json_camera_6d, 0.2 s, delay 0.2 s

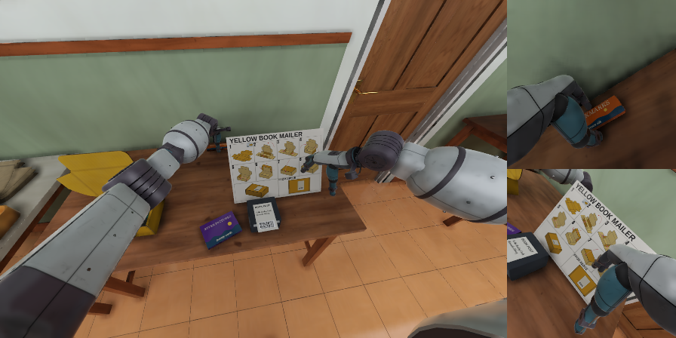R 255 42 667, 0 68 73, -55 -61 57, 119, tips 21 -14 152, 30 129 154, 6 130 155. L -215 -143 1035, 1 69 73, 16 72 -68, 37, tips 22 -19 153, 21 -97 154, 9 -55 93. Base. Head -9 47. Camera 1460, 0 -68 -73
{"right": {"position": [0.255, 0.042, 0.667], "rotation": [-0.836, 0.400, -0.375, -0.548, -0.611, 0.571], "gripper": 0.119, "thumb": [0.021, -0.014, 0.152], "index": [0.030, 0.129, 0.154], "middle": [0.006, 0.130, 0.155]}, "left": {"position": [-0.215, -0.143, 1.035], "rotation": [0.987, -0.119, 0.104, 0.158, 0.717, -0.679], "gripper": 0.037, "thumb": [0.022, -0.019, 0.153], "index": [0.021, -0.097, 0.154], "middle": [0.009, -0.055, 0.093]}, "base": [0.000, 0.000, 0.000], "head": [-0.150, 0.822]}

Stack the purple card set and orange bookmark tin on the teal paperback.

{"right": {"position": [0.254, 0.041, 0.667], "rotation": [-0.836, 0.400, -0.375, -0.548, -0.611, 0.571], "gripper": 0.119, "thumb": [0.021, -0.014, 0.152], "index": [0.030, 0.130, 0.154], "middle": [0.006, 0.130, 0.155]}, "left": {"position": [-0.215, -0.140, 1.036], "rotation": [0.988, -0.117, 0.104, 0.157, 0.712, -0.684], "gripper": 0.028, "thumb": [0.022, -0.024, 0.153], "index": [0.022, -0.092, 0.154], "middle": [0.009, -0.055, 0.093]}, "base": [0.000, 0.000, 0.000], "head": [-0.151, 0.822]}
